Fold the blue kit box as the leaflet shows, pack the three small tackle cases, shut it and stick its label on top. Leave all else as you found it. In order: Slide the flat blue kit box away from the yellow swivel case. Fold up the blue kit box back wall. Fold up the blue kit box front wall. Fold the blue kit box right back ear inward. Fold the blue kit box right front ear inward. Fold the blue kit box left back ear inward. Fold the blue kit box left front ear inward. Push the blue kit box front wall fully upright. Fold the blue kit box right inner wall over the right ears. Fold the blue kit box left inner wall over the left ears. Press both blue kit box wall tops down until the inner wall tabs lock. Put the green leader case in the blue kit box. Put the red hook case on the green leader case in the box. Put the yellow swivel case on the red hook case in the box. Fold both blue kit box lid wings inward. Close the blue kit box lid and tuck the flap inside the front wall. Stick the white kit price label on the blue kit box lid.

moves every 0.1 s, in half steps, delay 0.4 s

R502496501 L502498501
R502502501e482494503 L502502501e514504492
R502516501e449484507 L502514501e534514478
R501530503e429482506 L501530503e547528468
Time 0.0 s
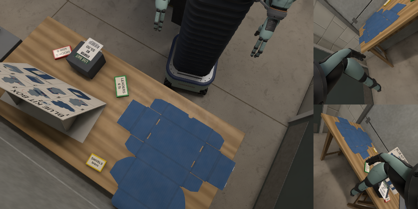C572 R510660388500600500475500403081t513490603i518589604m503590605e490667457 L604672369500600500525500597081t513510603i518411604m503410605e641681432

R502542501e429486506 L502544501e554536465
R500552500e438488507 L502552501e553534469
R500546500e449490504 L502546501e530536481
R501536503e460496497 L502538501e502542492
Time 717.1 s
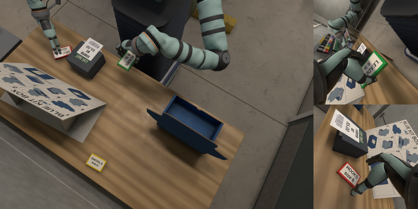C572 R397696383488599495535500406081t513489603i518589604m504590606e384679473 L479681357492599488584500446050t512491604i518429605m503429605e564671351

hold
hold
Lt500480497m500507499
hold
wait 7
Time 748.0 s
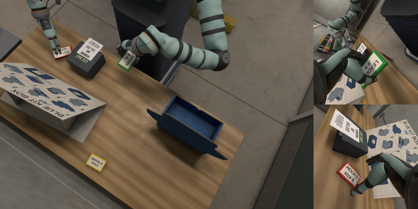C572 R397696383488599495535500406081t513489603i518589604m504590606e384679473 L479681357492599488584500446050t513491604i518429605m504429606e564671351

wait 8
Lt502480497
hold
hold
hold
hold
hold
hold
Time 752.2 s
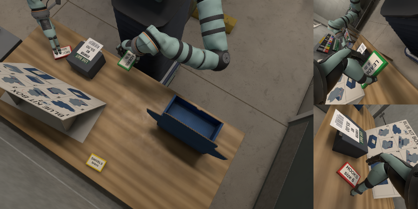C572 R397696383488599495535500406081t513489603i518589604m504590606e384679473 L479681357492599488584500446050t514491605i518429605m503429605e564671351

hold
hold
hold
hold
hold
hold
hold
Lt500480497m501507499
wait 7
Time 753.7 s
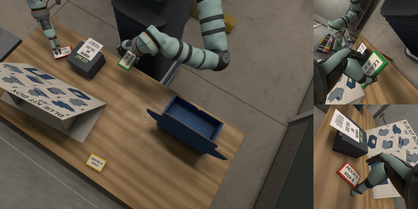C572 R397696383488599495535500406081t513489603i518589604m504590606e384679473 L479681357492599488584500446050t514491605i518429605m504429605e564671351

hold
hold
hold
hold
Lt499480497
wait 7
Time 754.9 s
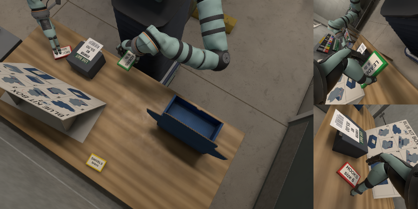C572 R397696383488599495535500406081t513489603i518589604m504590606e384679473 L479681357492599488584500446050t512491604i518429605m504429605e564671351

hold
hold
hold
Lt502480497
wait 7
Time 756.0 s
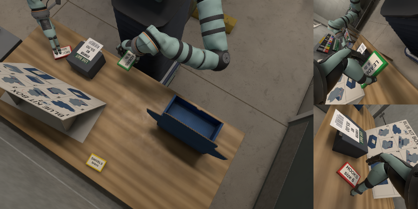C572 R397696383488599495535500406081t513489603i518589604m504590606e384679473 L479681357492599488584500446050t513491604i518429605m504429605e564671351

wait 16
Lt503480497m499507499
hold
hold
hold
hold
hold
hold
Lt500480497m501507499
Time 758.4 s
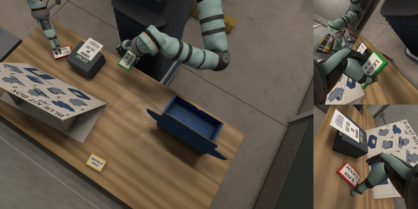C572 R397696383488599495535500406081t513489603i518589604m504590606e384679473 L479681357492599488584500446050t514491605i518429605m503429605e564671351

hold
hold
hold
hold
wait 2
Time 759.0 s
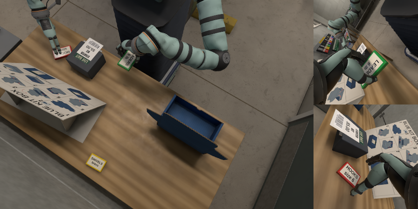C572 R397696383488599495535500406081t513489603i518589604m504590606e384679473 L479681357492599488584500446050t514491605i518429605m504429605e564671351

hold
Lt499480497
hold
hold
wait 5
